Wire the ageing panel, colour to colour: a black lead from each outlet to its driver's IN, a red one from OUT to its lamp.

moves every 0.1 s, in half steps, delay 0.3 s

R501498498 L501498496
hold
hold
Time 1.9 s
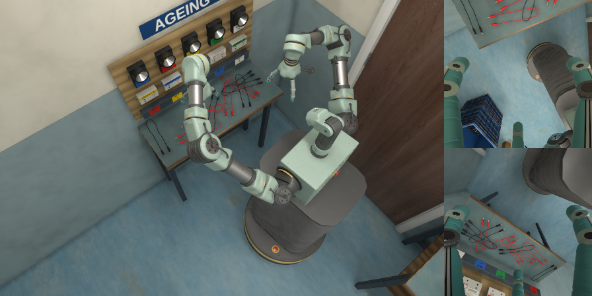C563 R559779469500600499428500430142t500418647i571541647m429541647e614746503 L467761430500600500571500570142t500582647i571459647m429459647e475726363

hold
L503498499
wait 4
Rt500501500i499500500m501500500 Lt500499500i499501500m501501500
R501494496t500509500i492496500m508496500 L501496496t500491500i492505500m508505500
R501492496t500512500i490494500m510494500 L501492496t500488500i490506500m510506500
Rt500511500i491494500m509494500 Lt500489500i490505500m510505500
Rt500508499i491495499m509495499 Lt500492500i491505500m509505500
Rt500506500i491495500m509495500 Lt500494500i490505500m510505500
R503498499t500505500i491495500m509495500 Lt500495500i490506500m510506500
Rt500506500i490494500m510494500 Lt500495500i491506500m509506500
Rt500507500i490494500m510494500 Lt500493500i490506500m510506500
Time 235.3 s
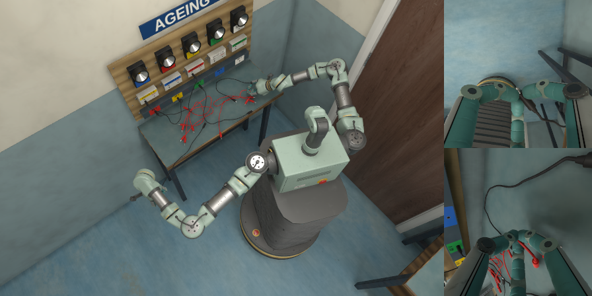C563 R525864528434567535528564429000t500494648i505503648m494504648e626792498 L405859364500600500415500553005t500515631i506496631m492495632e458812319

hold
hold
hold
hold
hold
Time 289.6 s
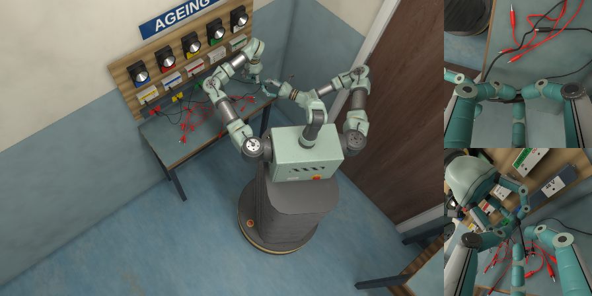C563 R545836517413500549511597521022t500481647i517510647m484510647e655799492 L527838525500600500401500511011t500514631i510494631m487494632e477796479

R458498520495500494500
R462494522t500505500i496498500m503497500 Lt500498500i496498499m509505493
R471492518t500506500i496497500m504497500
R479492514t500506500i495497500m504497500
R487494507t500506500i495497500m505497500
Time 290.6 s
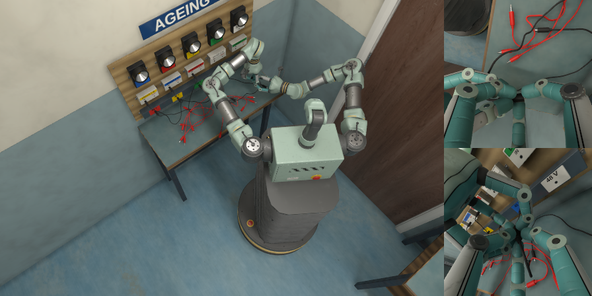C563 R533836523413514546522597512010t500487647i511507648m489507648e643789494 L527837525500600500401500510011t500514632i510495632m487494632e477796479

Rt500507497i492496496m507496495
Rt500510496i488493494m510493493
Rt500511495i487493493m512492492
hold
hold
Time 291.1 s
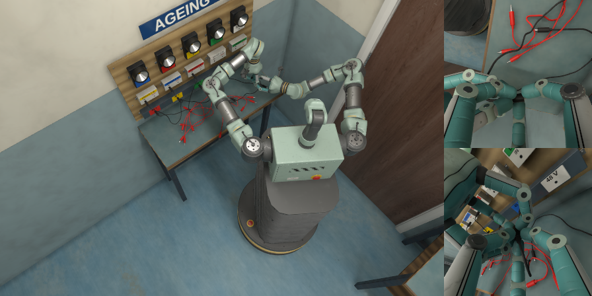C563 R533836523412514546522597512008t500487647i511506647m491506647e643789494 L527837525500600500401500510011t500514632i510495631m487494632e477796479

Ri489492494m512491493 Lt500499499i498498500m505502497
Lt500500499i499500500m501500500
Lt500502500i501499500m499499500
Lt500503500i503498500m498499500
Lt500504500i504497500m497498499
Lt500507500i509493501m494496500
Lt500505500i510492501m494495500
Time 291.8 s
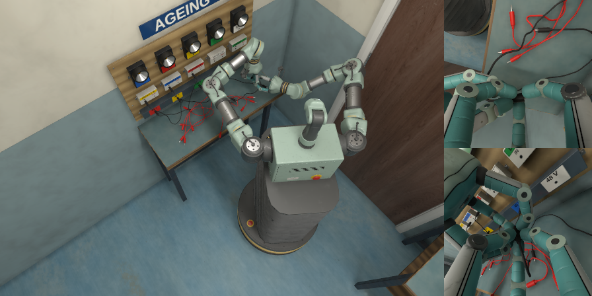C563 R533836523413514546522597512007t500488647i510506647m492506647e643789494 L527837525500600500401500510013t500516632i511496631m485493632e477796479

Li509492502m497497501
Li507493502m500499500
Li504494502
Ri488492493m510491493 Lm501500500
Li501497502
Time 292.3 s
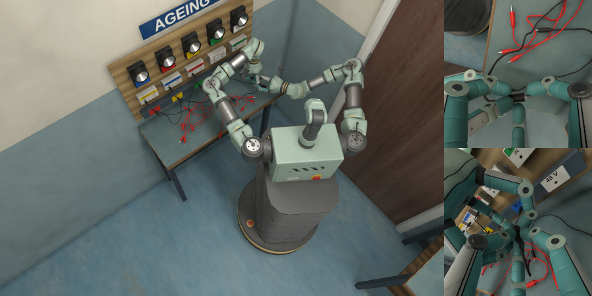C563 R533836523413514547522597512007t500488647i511506647m492506647e643789494 L527837525500600500401500511030t500522632i521490631m479489632e477796479

L498496499i500497502
L493494502i499498502
L486486506
L481474509i498499501
L479456506i497501500
L482442498i497502499
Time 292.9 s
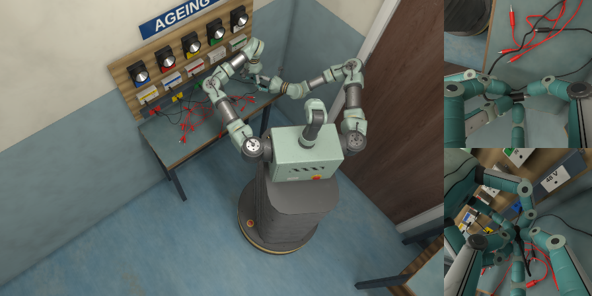C563 R533836523413514547522597512007t500488647i510506647m492506647e643789494 L527837525500600500401500511032t500523632i523486633m480489632e477796479

L477440480i498503499
L463454457500502500500
R497494503499504502500 L443474434
R492490512499508504500 L430490417
R481480528498516508500 L429500419500502500500
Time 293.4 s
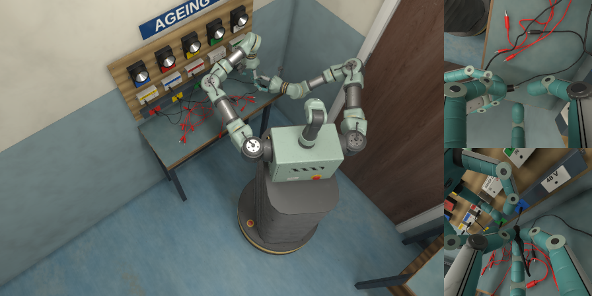C563 R533836523413514547521597512007t500488647i510506647m491505647e643789494 L522828525500600500401500510030t500523632i520487633m480489632e473788476

R470468547495528515500 L443502434
R458454568495540522500e430514509 L466500456
R448446586494550527500i489491493m510491493e407518509
R443442593494550525500e396518505 L499506491
R442448591493546523500e397524501 L503520499
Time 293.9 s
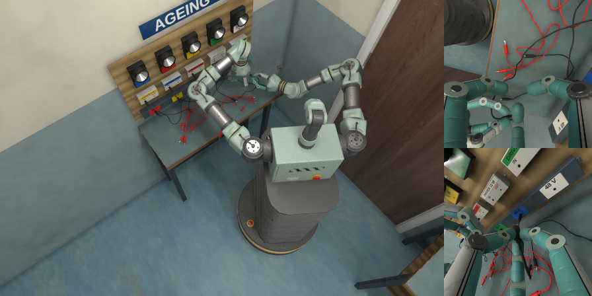C563 R529832529417510556517598508007t500488647i510506647m491505647e637791496 L508826510500600501401500512030t500523632i520488633m480489632e458790465

R447460582495534517500e409518497 L503544499
R456472568496522511500 L503572499
R467484552500512506500 L501596498
R477492535 L503608499
R488496519 L503596499
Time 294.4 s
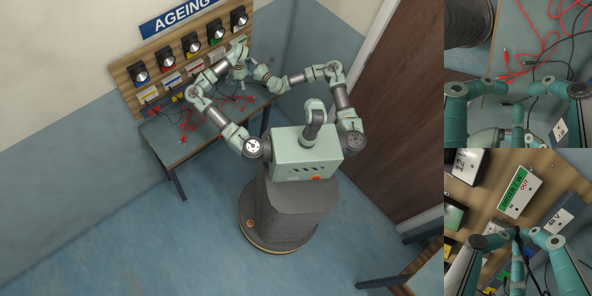C563 R519823548437501577503600501007t500488647i510505647m491505647e620793496 L507829509500600500401500512030t500523632i520488633m480489632e457792465

R496496507 L503574497
L503544499
L503520497
L503506499
hold
